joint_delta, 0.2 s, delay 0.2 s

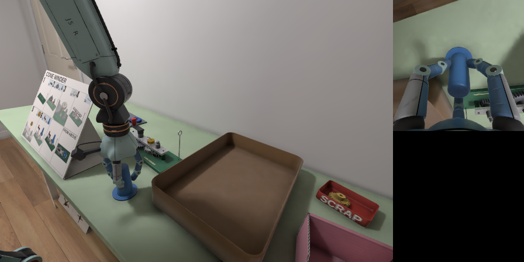R joints 46 34 122 13 20 -96, 267 -299 49, 0 0 -100, 79 61 0, 36, tips 0 -25 149, 23 13 149, -23 14 149. Torso joints 296. Base. Camera 3 -645 403, 81 40 -43, 47 -88 8

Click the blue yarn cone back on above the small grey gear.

R500502500501499499483t500536476i459476464m542475463 B500500500
